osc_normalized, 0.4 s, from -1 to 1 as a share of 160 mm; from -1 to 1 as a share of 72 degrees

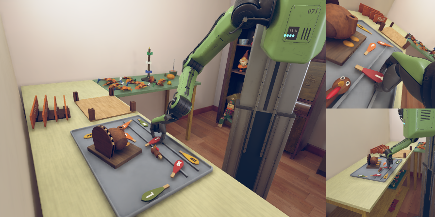R 176 -453 27, 5 -2 -100, -38 -92 0, 22, tips 15 22 125, 15 73 125, 7 43 67, -10 42 59. Base. Camera 901 -165 495, -87 -32 -37, -37 93 6

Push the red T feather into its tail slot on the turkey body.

[-0.009, 0.007, -0.002, 0.000, 0.000, 0.000, 0.95, 0.001, 0.041, 0.000, 0.000, -0.036, -0.002, -0.006, 0.000, 0.039, 0.000, -0.007, 0.044, 0.000, 0.000, 0.000]
